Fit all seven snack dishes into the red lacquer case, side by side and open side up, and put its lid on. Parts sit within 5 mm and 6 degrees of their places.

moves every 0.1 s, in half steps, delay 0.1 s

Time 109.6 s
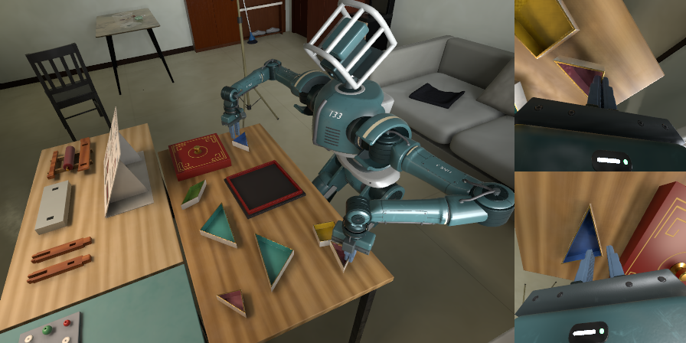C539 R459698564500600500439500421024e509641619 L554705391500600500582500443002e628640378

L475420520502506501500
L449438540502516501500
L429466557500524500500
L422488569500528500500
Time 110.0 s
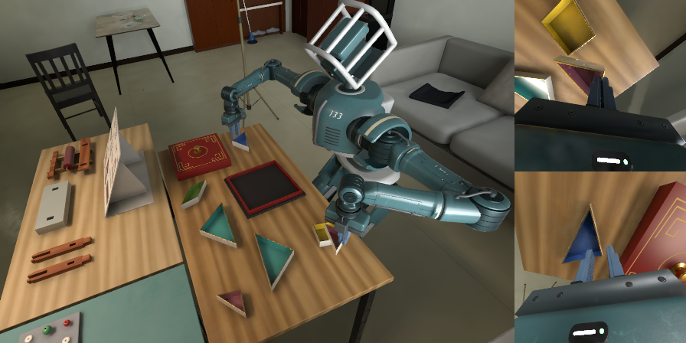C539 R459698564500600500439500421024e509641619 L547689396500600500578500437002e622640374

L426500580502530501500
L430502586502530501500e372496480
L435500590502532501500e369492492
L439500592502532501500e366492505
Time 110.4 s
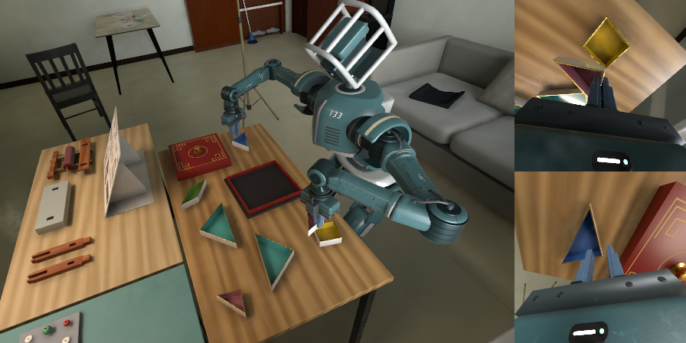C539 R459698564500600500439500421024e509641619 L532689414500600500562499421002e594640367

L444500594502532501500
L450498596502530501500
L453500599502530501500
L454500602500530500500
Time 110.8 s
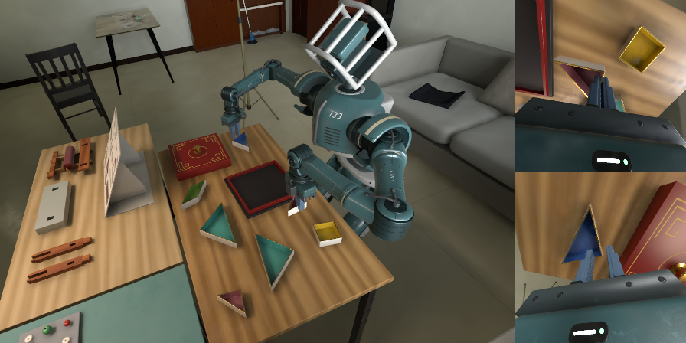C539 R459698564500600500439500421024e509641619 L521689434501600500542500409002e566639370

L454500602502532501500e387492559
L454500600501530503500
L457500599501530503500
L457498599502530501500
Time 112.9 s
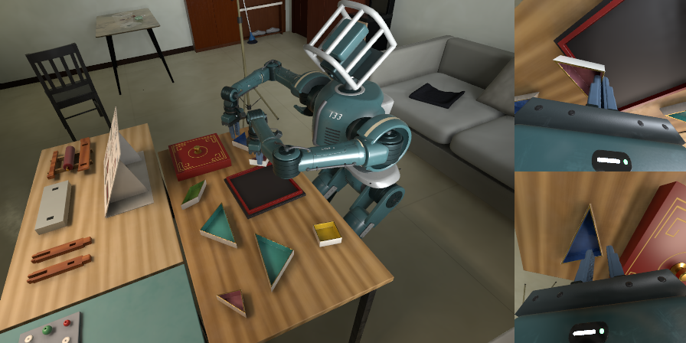C539 R459698564500600500439500421024e509642619 L489696506500600500466500406002e511642434

L508506501499504502500
L508506501
L504510500
L502516501
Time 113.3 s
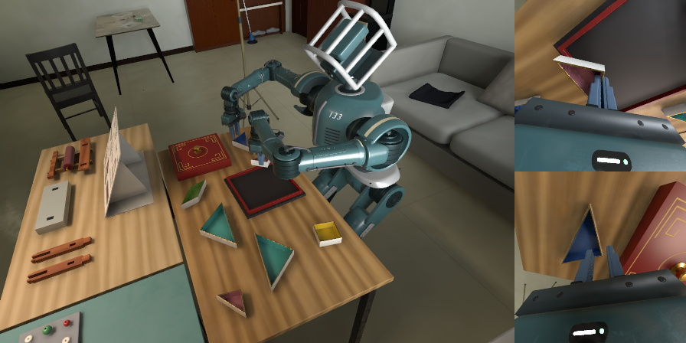C539 R459698564500600500439500421024e509642619 L491698507499600500464500407002e511642433

L500522500
L500526500
L500528500
L500526500
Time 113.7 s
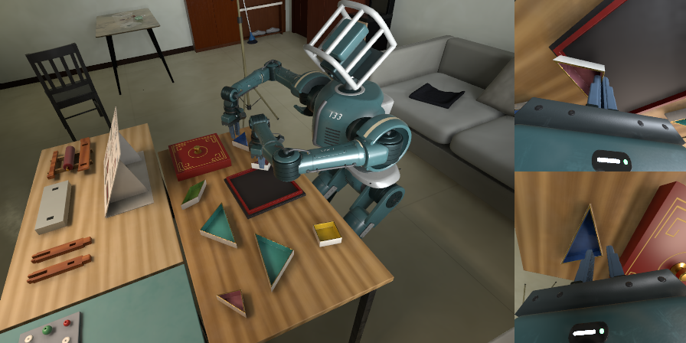C539 R459698564500600500439500421024e509642619 L491703507499600500464500407002e511644433

L500518500
L501514503
L500510504
L501508503
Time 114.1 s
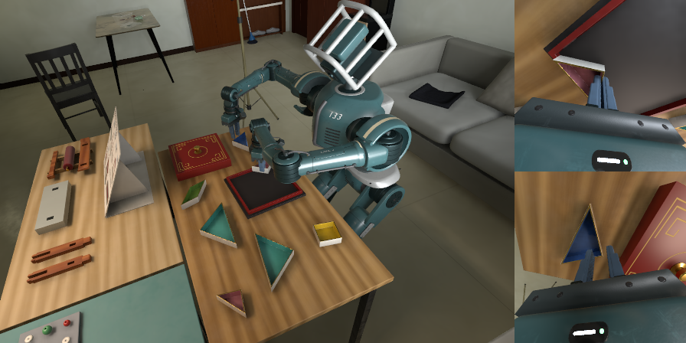C539 R459698564500600500439500421024e509642619 L491707507499600500464500407002e511646434

hold
L500504500498502499500
hold
hold
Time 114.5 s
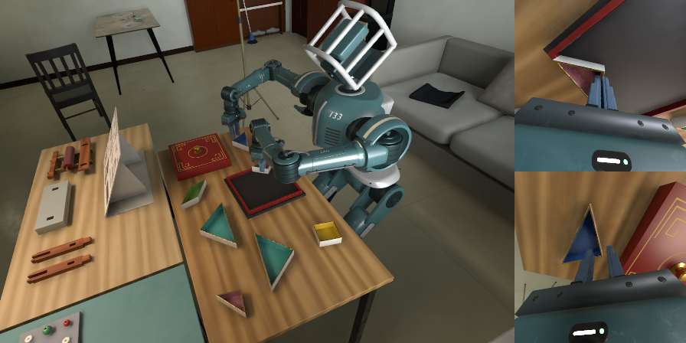C539 R459698564500600500439500421024e509642619 L491707507499600499464499407002e511647434

hold
R502518501
R504534500500502500500 L499504502501500498514
R504544500
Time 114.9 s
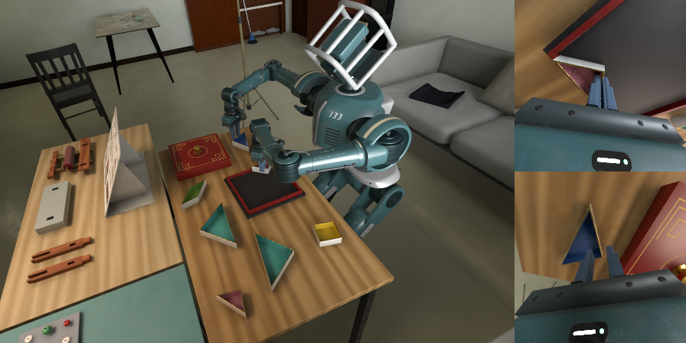C539 R459701564500600500439500421024e509642619 L491707507499600499464499407002e511647435

R502546501
R502538501
R500528500
R500516500
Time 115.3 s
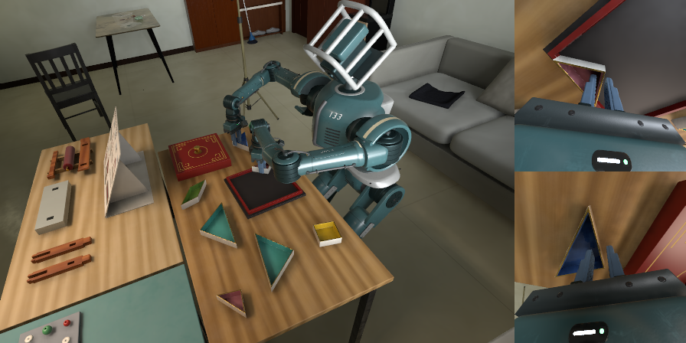C539 R460709564500600500439500421024e509643619 L491708507499600500464499407016e511647435

hold
hold
R500498500500500500476
hold
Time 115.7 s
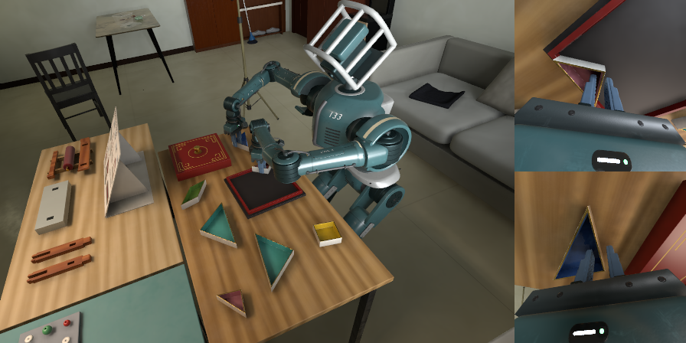C539 R460711564500600500439500421024e509643619 L491708507500600500464499407016e511647435

R500500500
hold
hold
hold
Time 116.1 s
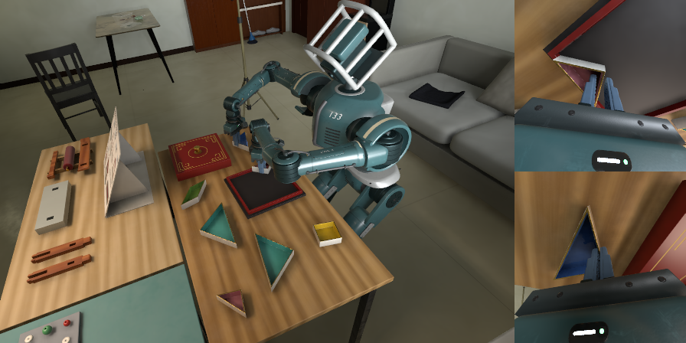C539 R459711564500600500438500421003e509643619 L491708507500600500464499407016e511647435

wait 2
R500478500 L500476500
R501452498 L501450498500498500508
R499426487500502500500 L504428491500492500500
R500418470500506500500 L511422479500486500500
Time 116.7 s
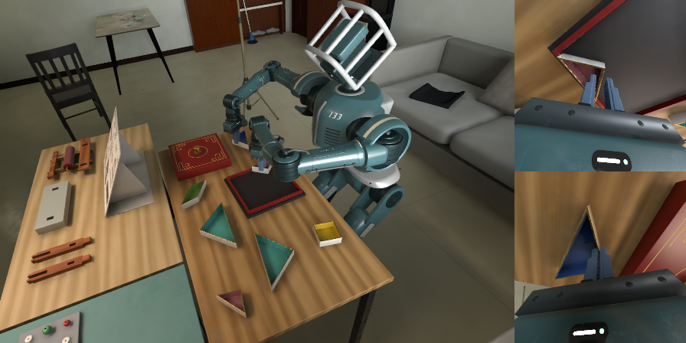C539 R460706564500600500439500421002e509642619 L491703507499600500464499407021e511644434

R499434439500512500500e456494475 L517446464500476500500
R500456411500518500500e431496457 L524476452500468500500
R498480395501520498500e419498445 L527496446501464498500
R497494391500522500500 L527500444501462498500
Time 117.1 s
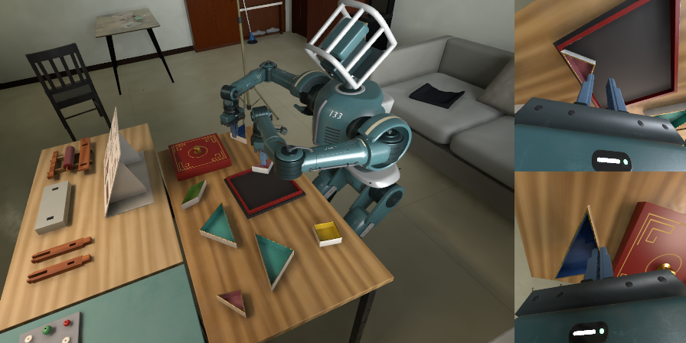C539 R459692552500600500432500427002e501641614 L494691500499600500480499402024e513638427

R499500392500522500500 L527500444498462499500
R500500390500522500500 L527500444498462499500
R497500391498522499500 L527502444501462498500
R497500391498522499500 L527500446501464498500
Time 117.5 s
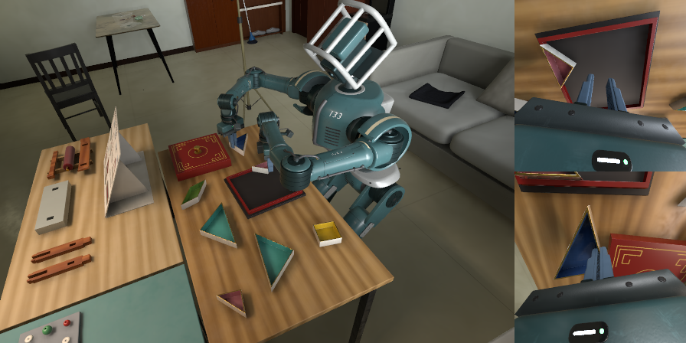C539 R459692529500600501421500438002e484642599 L500691488499600499508499400024e517638414

R499498392500522500500e446498404 L528500447498464499500
R500500396500520500500e456494408 L527500446498464499500
R499504407500518500500 L527500444500464500500
R499508418500516500500 L527500444501462498500
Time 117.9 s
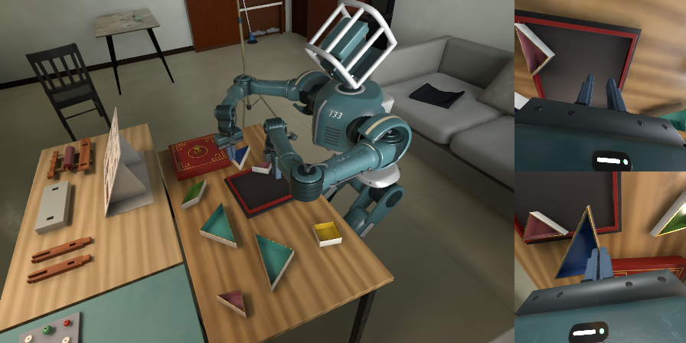C539 R458692506500600500412500452002e473642579 L506691477499600499534500406024e523638403

R499512444499512502500 L527498446501462498500
R500518468 L527500446499464497500
R499514487498502499500 L527500446498464499500
L527500446500464500500
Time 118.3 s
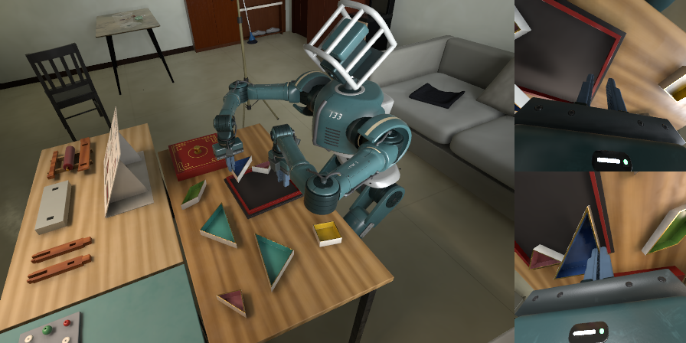C539 R458695493500600500409500460002e469643567 L511691465500600500559500419024e531638391

L527500444500462500500
L527500444499462497500
L527500446499464497500
L527500446500464500500
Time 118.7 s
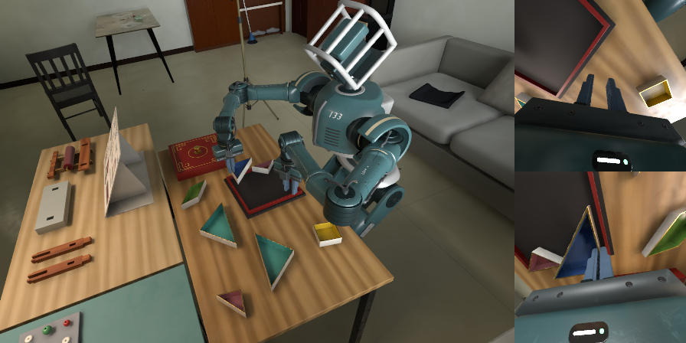C539 R458695492500600500408500460002e469644567 L518691451500600500581500441024e546639379

L527500444500462500500
L527500444500464500500e570492466
L527500444498464499500
L527500446498464499500
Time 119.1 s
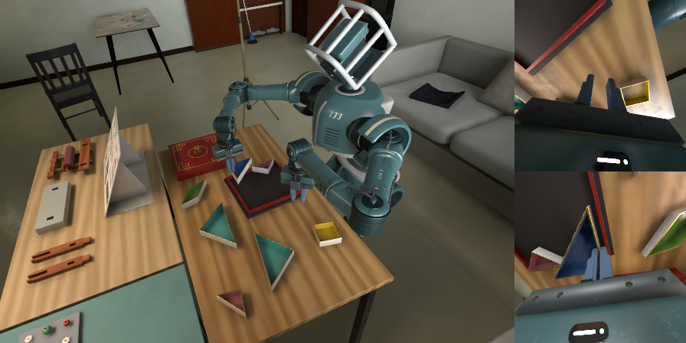C539 R458695492500600500408500460002e469644567 L523691441499600500593501462024e557638373

L527500444501462498500
L527500444501462498500
L527500444498462499500
L527504446498466499500
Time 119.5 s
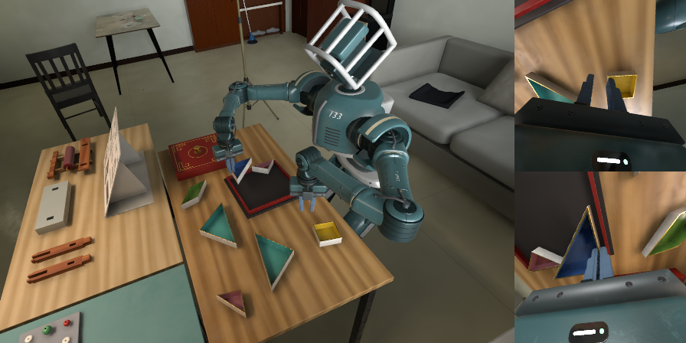C539 R458695492500600500408500460002e469644567 L528691429500600501599500489024e574639368

L524516452500468500500
L521528459500472500500
L513532475498484499500
L505530487498492499500
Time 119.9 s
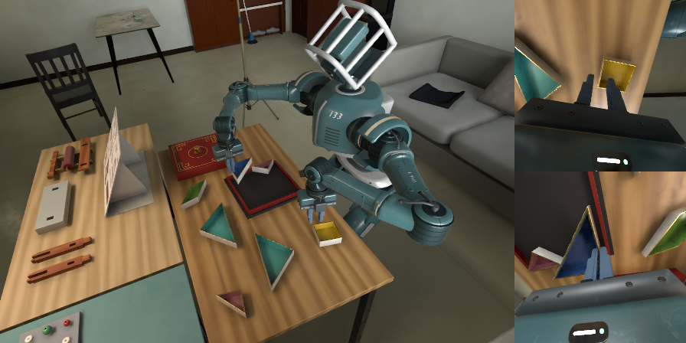C539 R458695492500600500408500460002e469644567 L533694419500600501599500513024e588641367

L502520496
L501508498500500500500
L500500500
hold
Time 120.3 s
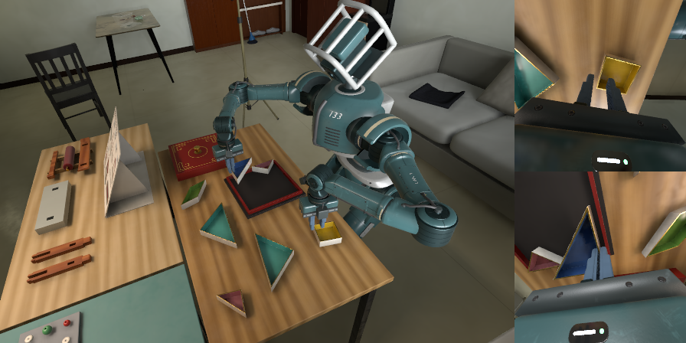C539 R458695492500600500408500460002e469644567 L534699417500600500599500517024e590642367

hold
R499504497
R498510495
R498512495502498501500
R498512495502496501500
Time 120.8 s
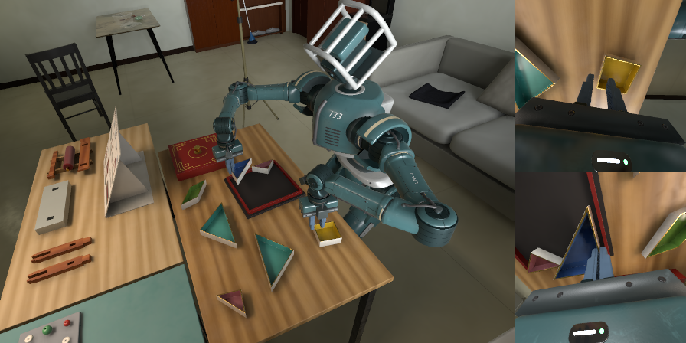C539 R458696492500600500408500460002e469644566 L534698417500600500599500516024e590642367

R499514497
R498518499
R500522500
R500526500
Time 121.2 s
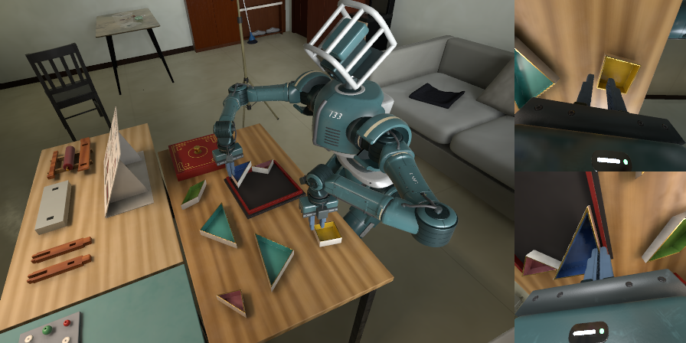C539 R458699491500600501409500458002e469645565 L534698417500600500599500516024e590642367

R500526500
R500524500
R500518500
R499514502
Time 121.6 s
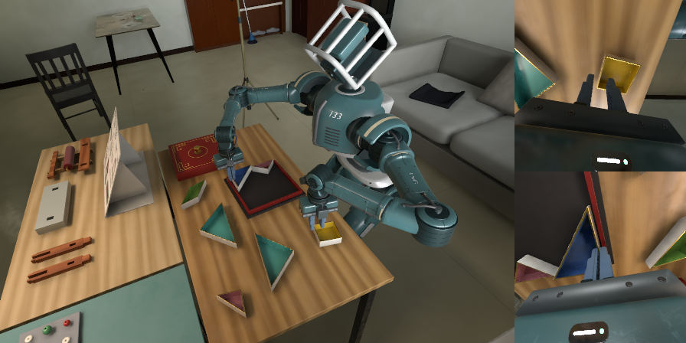C539 R458705491500600501409500458002e469648565 L534698418500600500599500516024e590642367

R497510503
R497506503
R499504502
hold
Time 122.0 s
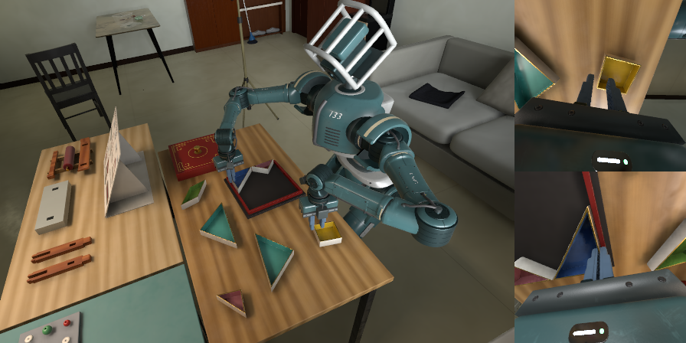C539 R457707491500600501409500458002e469649565 L534698418500600500599500516024e590642367

R500500500
hold
hold
R500500500500500500514 L503516499500502500500
L503534499500504500500
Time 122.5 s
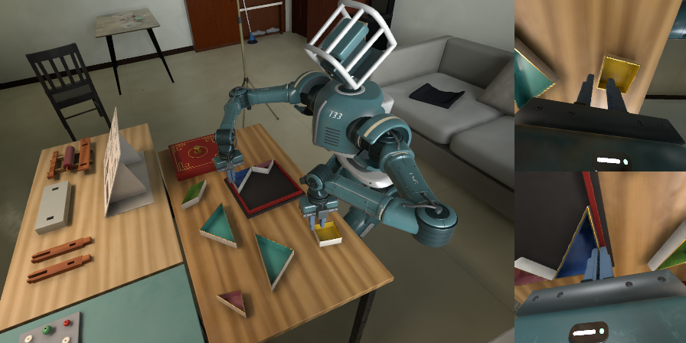C539 R457708492500600501409500458002e469649565 L534699417500600500599500516024e590642367

L503544499500504500500
L503544499
L503536499
L503526499
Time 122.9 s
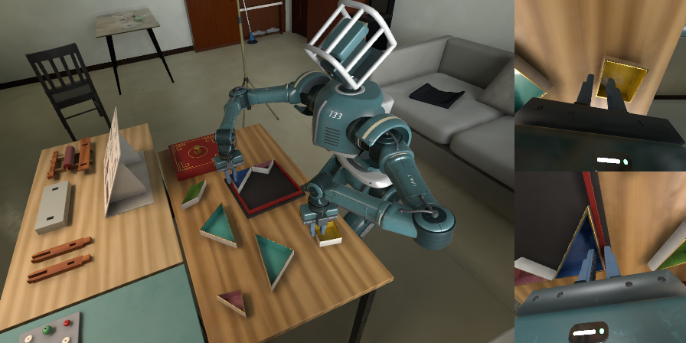C539 R457708492500600500409500458016e469649565 L534708417500600500599500514024e590645367

L500514500
hold
hold
L500500500500500500476
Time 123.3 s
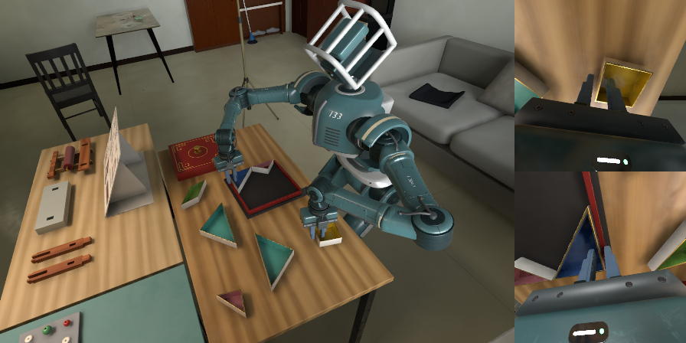C539 R457708492500600501409500458016e469649565 L535710417500600500599500514024e590646367

hold
hold
hold
hold
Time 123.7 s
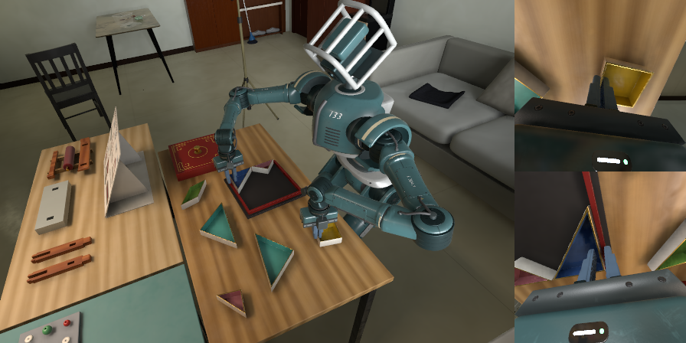C539 R457708492500600501409500458016e469649565 L534710417500600500599500514003e590646367

hold
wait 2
R500480500 L500478500
R500456500500500500508 L497454503e499480497
R498430504500502500500 L491430511500496500500
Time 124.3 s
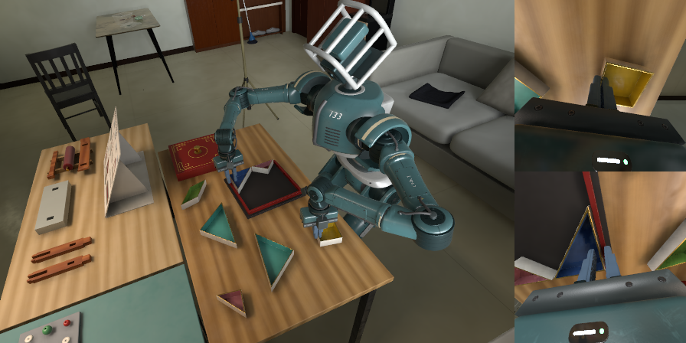C539 R457706492500600501409500458016e469649565 L535709417500600500599500514002e591645367

R497420512500504500500 L481422525500490500500
R489424537500512500500 L465436548501480498500
R483436562500522500500 L448458567501472498500
R475462583501528498500 L439480579500468500500e375482524
